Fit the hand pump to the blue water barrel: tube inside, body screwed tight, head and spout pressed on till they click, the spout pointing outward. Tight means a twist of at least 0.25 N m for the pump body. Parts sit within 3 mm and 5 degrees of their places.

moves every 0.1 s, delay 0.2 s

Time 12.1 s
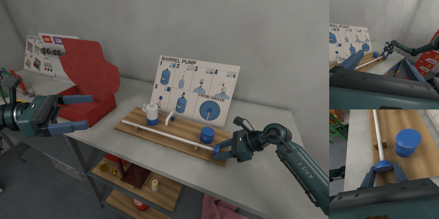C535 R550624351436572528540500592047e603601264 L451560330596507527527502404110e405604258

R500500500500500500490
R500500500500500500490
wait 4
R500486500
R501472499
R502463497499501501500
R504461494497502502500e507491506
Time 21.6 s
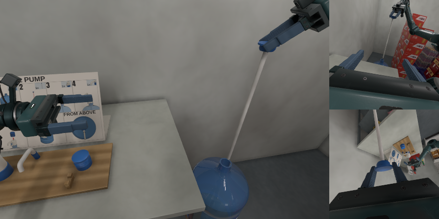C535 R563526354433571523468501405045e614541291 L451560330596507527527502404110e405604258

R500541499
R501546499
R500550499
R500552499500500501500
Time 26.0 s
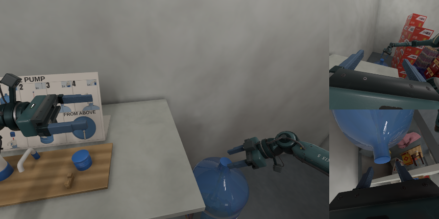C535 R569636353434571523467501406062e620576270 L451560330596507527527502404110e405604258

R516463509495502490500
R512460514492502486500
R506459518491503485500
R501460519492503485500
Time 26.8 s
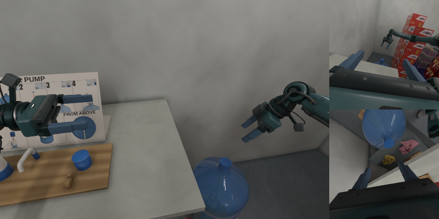C535 R577605361458590514461496408076e618563282 L451560330596507527527502404110e405604258

R493488508498501493500
R496494504
R499498502499500499500
hold
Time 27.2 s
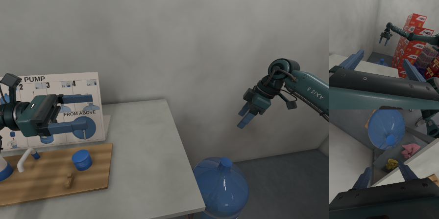C535 R574596366471595509457495410076e611559292 L451560330596507527527502404110e405604258

R499500500
hold
hold
B499503505
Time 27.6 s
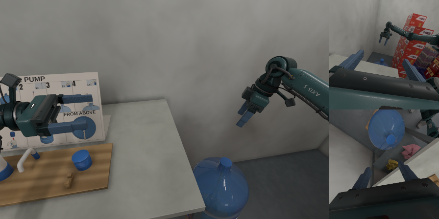C535 R573595367473596508457495410076e610558293 L451560330596507527527502404110e405604258

B498509513
B497516523
B496522532
B494527539
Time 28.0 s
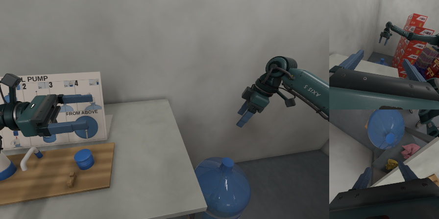C535 R573595367473596508457495410076e609558293 L451560330596507527527502404110e405604258

B493531544
B492533548
B492534551
B492535552
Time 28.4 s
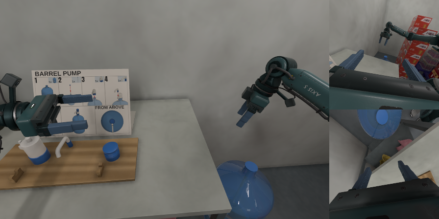C535 R573595367473596508457495410076e606558294 L451560330596507527527502404110e403604255

B492534551
B492532547
B493528542
B495524535
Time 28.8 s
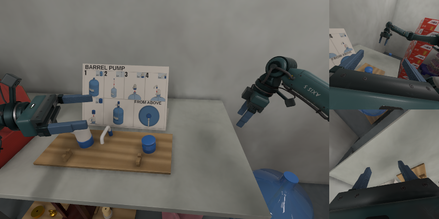C535 R573595367473596508457495410076e610558293 L451560330596507527527502404110e406604258

B496518528
B498512519
B499506509
B500504505
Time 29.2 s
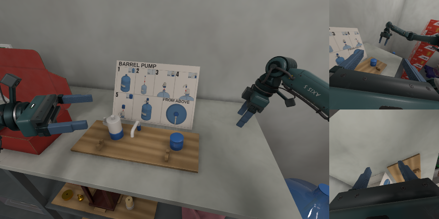C535 R573595367473596508457495410076e610558293 L452560330596507527527502404110e406604258

B501507510
B503514521
B504521531
B505526539
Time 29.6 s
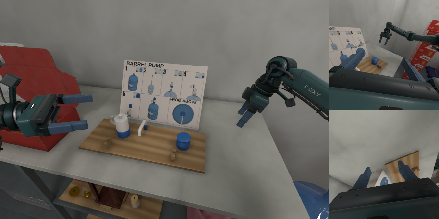C535 R573595367473596508457495410076e609558293 L451559330596507527527502404110e405604258

B506530545
B506533550
B506536552
B506536553
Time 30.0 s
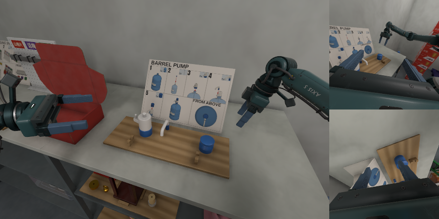C535 R573595367473596508457495410076e609559293 L451560330596507527527502404110e405604258

B506535552
B505532549
B505529543
B504524536
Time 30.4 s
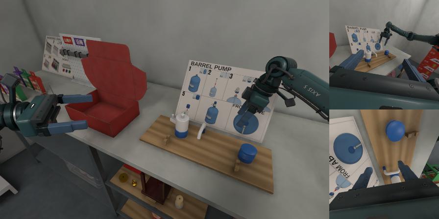C535 R573595367473596508457495410076e610558293 L451560330596507527527502404110e406604258

B504518528
B503512519
B501506509
hold
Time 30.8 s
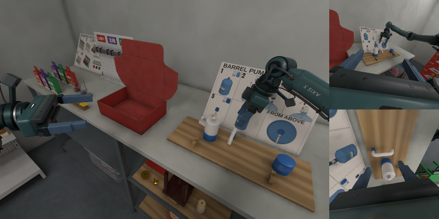C535 R573595367473596508457495410076e610558293 L452560330596507527527502404110e406604258

hold
hold
hold
hold
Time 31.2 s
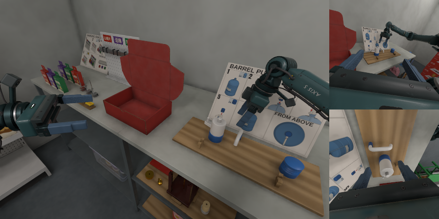C535 R573595367473596508457495410076e610558293 L451560330596507527527502404110e405604258

hold
hold
R486498505498501494500
R473497510497501489500
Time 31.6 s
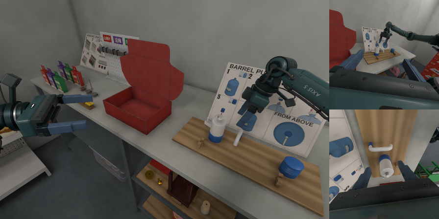C535 R573595367473596508457495410076e610558293 L451560330596507527527502404110e405604258

R467498512496501487500
R471501509496501488500
R477501507497501489500
R482501506498501491500
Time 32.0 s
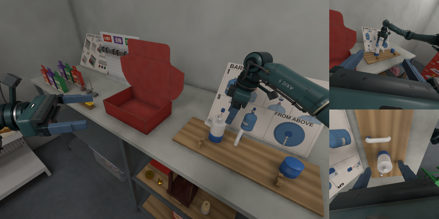C535 R564594370485599504455497411076e601557301 L452560330596507527527502404110e406604258

R487501505499500494500
R493501502499500496500
R498501501
hold
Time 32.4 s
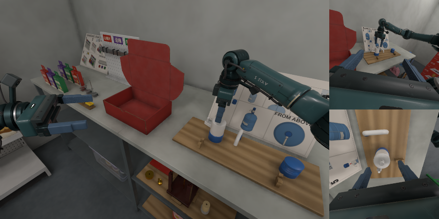C535 R556595373499600500454500411076e590554307 L451560330596507527527502404110e405604258

hold
hold
R503511501500501500500
R506522501500502500500
R505526501
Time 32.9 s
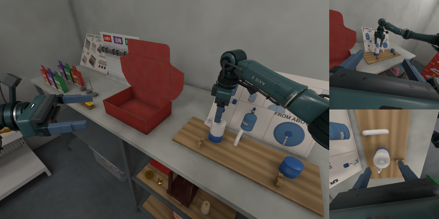C535 R555595373500600500454500411076e589554308 L451560330596507527527502404110e405604258

R502522501
R500519500
R499517500
R500512500
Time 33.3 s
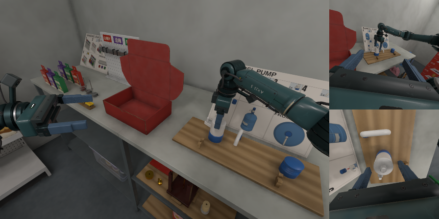C535 R557604373500600500452500412076e589558307 L451560330596507527527502404110e405604258

hold
R500500500
R500499500500500500460
R500499500500500500460
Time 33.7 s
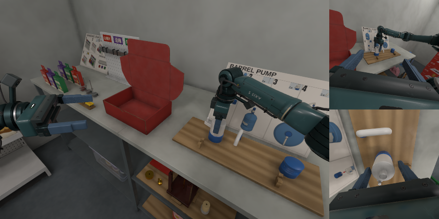C535 R557609374500600500452500412076e589560307 L451560330596507527527502404110e405604258

R500500500500500500460
R500500500500500500460
R500500500500500500460
R500500500500500500490
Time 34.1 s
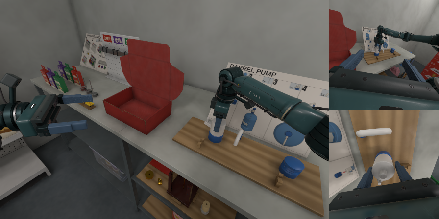C535 R557609374500600500452500412055e589560307 L451560330596507527527502404110e405604258

R500500500500500500490
R500500500500500500490
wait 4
R500486500
R500471500
R503462501501497500500
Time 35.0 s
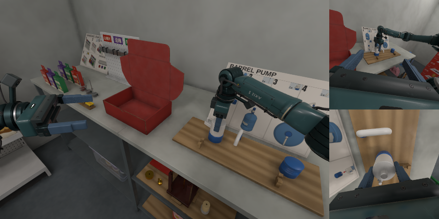C535 R557609374500600500452500412055e589560307 L451560330596507527527502404110e405604258

R506463500501493499500
R511469501501487498500
R516477502502483498500
R519482502502482498500
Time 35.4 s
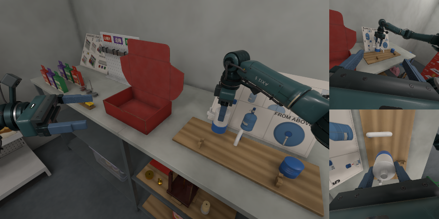C535 R559594374501600501459501409055e590554307 L451560330596507527527502404110e405604258

R519483501502481498500
R519485500502481498500
R520487500502481498500
R522488499502482498500
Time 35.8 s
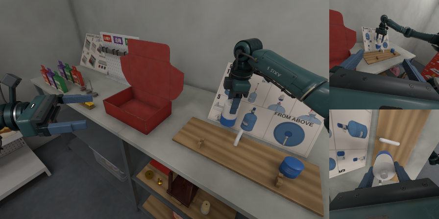C535 R567586374503600504486505401055e594550306 L451560330596507527527502404110e405604258

R523490499502482498500
R524491498502481499500
R524493497502481499500
R523495497501483498500
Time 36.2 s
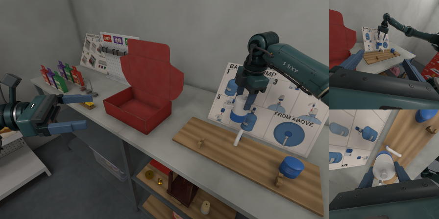C535 R576581374504600508513507401055e599547303 L451560330596507527527502404110e405604258

R520496497501485498500
R514497498501489499500
R508498499501494500500
R503499500500498500500
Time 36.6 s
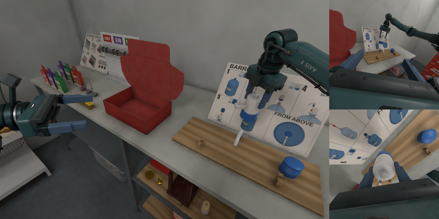C535 R585579372503599511537509407055e605546299 L451560330596507527527502404110e405604258

R501500500
hold
hold
B499498496
B497495485
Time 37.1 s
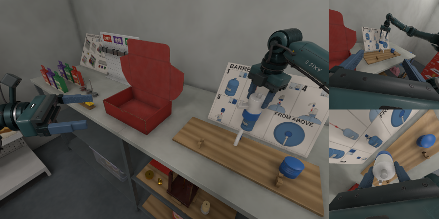C535 R587579372503599511540509409055e606546298 L451560330596507527527502404110e405604258

B493489469
B489484453
B486480440
B485477433
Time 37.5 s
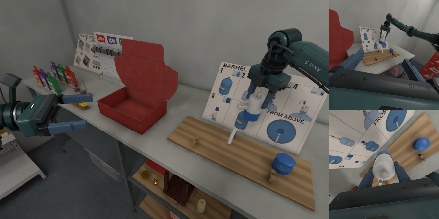C535 R587579372504599511540509409055e607546298 L452560330596507527527502404110e406604258

B484476430
B484477431
B485479436
B488482446
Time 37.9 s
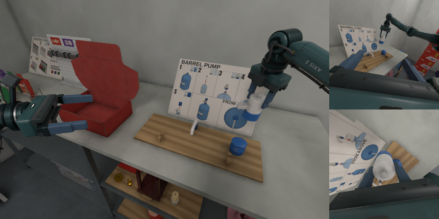C535 R587579372503599511540509409055e606546298 L451560330596507527527502404110e405604258

B491486459
B494492475
hold
R498499500
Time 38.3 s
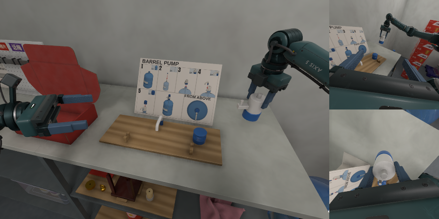C535 R587579372503599511540509409055e606546298 L451560330596507527527502404110e405604258

hold
hold
hold
hold
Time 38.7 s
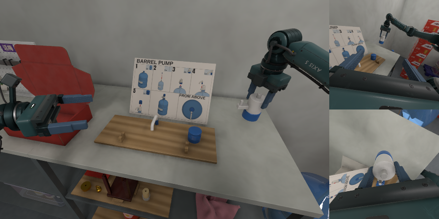C535 R587579372503599511540509409055e606546298 L452560330596507527527502404110e406604258

hold
R517509494500493501500
R534518487499485501500
R543522483499482501500
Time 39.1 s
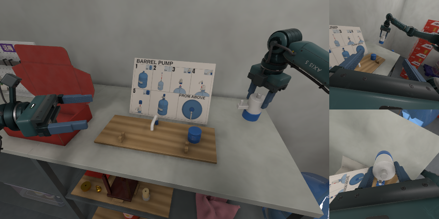C535 R587579372503599511540509409055e606546298 L451560330596507527527502404110e405604258

R541521483499482501500
R540519482499482501500
R541518482499482501500
R541518481499482501500
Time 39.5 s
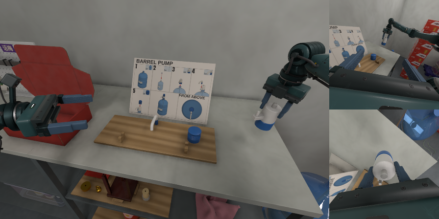C535 R602588366499599510560509421055e615549289 L451560330596507527527502404110e405604258

R540517480499483500500
R539516480499483499500
R538515480499482500500
R537514481499482500500
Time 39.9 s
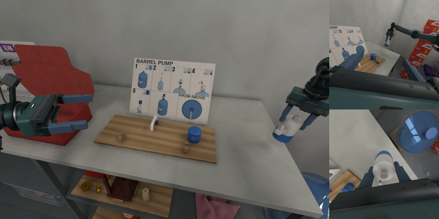C535 R620595358495600508579509439055e622551280 L451560330596507527527502404110e405604258

R536513482499482499500
R534512482499482499500
R533511482499482499500
R531511482499482498500
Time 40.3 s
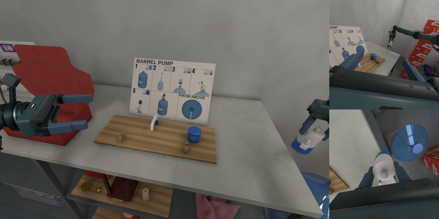C535 R635602350494600505592507461055e626551274 L451560330596507527527502404110e405604258

R529510483499482498500
R527509484500482499500
R525508485500482499500
R524507486500482498500
